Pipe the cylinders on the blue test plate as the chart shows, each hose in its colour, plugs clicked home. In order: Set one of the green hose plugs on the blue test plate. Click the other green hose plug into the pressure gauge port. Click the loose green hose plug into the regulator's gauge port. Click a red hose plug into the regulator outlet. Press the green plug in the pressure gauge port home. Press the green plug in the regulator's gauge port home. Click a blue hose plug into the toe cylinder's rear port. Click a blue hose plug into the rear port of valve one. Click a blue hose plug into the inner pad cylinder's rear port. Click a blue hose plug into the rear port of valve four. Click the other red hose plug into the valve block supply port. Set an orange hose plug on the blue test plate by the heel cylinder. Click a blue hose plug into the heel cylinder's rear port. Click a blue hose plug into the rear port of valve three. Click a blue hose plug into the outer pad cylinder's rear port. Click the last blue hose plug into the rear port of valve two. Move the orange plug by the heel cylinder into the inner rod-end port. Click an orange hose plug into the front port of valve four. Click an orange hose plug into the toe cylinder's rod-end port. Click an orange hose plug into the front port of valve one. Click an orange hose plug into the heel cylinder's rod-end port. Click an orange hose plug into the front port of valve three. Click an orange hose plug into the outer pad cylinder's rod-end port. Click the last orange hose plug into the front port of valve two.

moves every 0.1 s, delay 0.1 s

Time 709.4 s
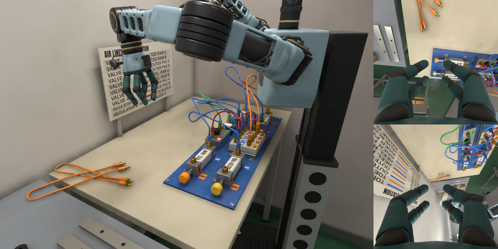C524 R520509533454577455570500429026t519479631i519521631m481521631r481479631e602513580 L471552417515599493541500591026t518521631i519479631m481479631r481521631e512505363

hold
L502500499
hold
L502498499
L501494499
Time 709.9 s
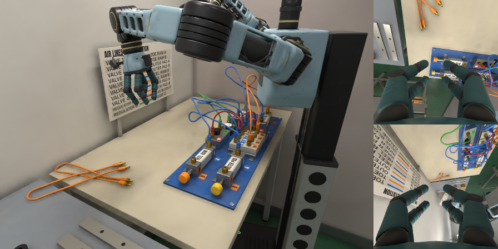C524 R519509533454577455570500429026t519479631i519521631m481521631r481479631e602513580 L471552417516598494539500592026t518521631i519479631m481479631r481521631e512505362

L501489499
L501485499
L501486500
L501490500
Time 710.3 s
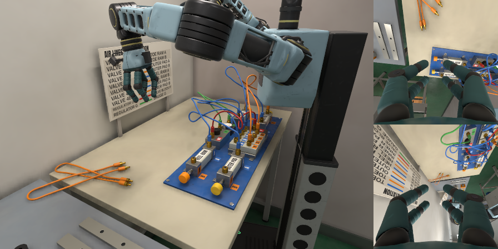C524 R519509533454577455570500429026t519479631i519521631m481521631r481479631e602513580 L471549417516598494539499592026t518521631i519479631m481479631r481521631e512504363

hold
hold
hold
hold
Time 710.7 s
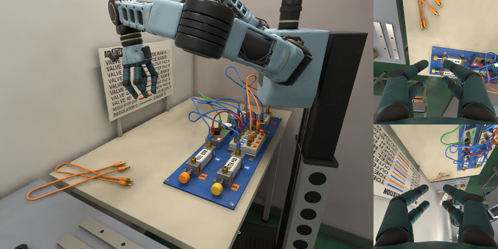C524 R519509533454577455570500429026t519479631i519521631m481521631r481479631e602513580 L471547417516598494539499592026t518521631i519479631m481479631r481521631e512504363

B501504495
B506514482
B512528464
B518539449
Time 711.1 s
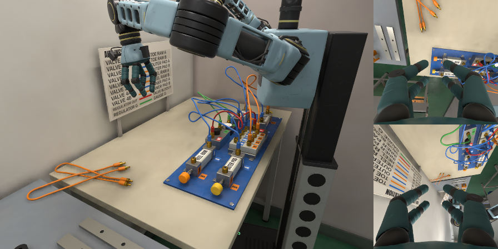C524 R521509534453576456567500426026t519479631i519521631m481521631r481479631e603513578 L469546419516599493542500591026t518521631i519479631m481479631r481521631e509504363

B521546440
B521547440
B518541446
B513530460
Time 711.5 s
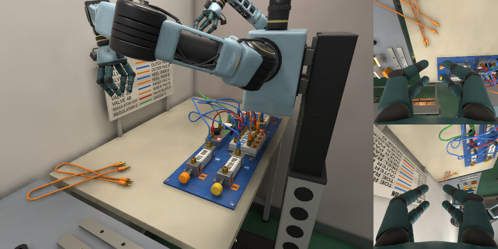C524 R520509528446577465554500416026t519479631i519521631m481521631r481479631e610513561 L449548425515598491557499582026t518521631i519479631m481479631r481521631e482504364

B507517478
hold
hold
hold
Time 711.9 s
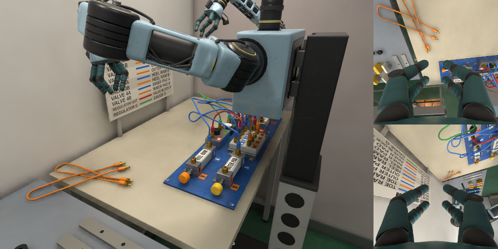C524 R521509528444577468549500413026t519479631i519521631m481521631r481479631e614513552 L444547429514598490562499579026t518521631i519479631m481479631r481521631e470503366

hold
hold
L499506497501497499500
L500512497502494497500
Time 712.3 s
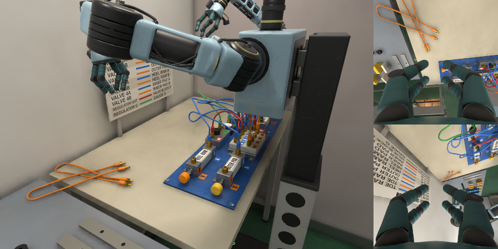C524 R521509528444577468549500413026t519479631i519521631m481521631r481479631e613513553 L444547429514598490562499579026t518521631i519479631m481479631r481521631e470504366

L501524496503487494500
L500535495505479490500
L497544494506471485500
L495549492506465481500
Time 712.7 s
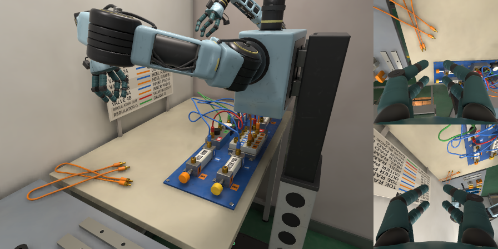C524 R522509529444577468549500413026t519479631i519521631m481521631r481479631e613513553 L445555428523597496548492588026t518521631i519479631m481479631r481521631e470507364

L495551492505462478500
L495550493503462476500
L495549493501462474500
L494549494499463472500
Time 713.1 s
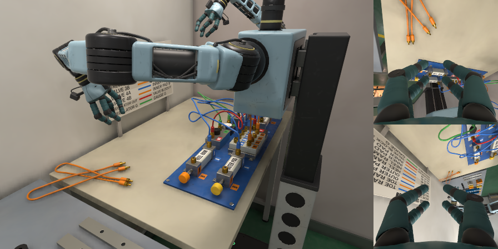C524 R521509528444577468549500413026t519479631i519521631m481521631r481479631e613513553 L443572427545588515504481598026t518521631i519479631m481479631r481521631e469516361

L493552494497465470500e494528514
L492554494496468470500
L493556494496474474500
L495554495496481480500
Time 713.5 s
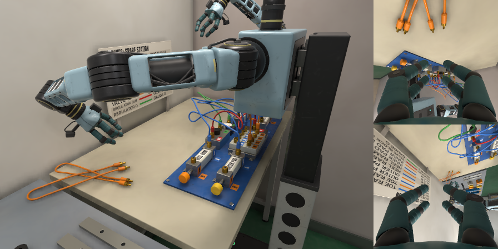C524 R521509528444577468549500413026t519479631i519521631m481521631r481479631e613513553 L441589425563570534461491591026t518521631i519479631m481479631r481521631e467525365

L498545496498489488500
L500533498499494494500
L501519499
hold
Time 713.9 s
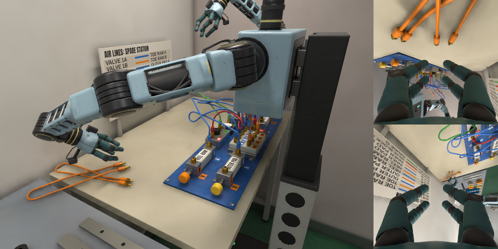C524 R521509528444577468549500413026t519479631i519521631m481521631r481479631e613513553 L440603424568561541448500585026t518521631i519479631m481479631r481521631e466536373

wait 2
L501499499
hold
L502500500t500498499i500504499m500504499r500496499
L503503501t500488496i500518494m500518494r500482494
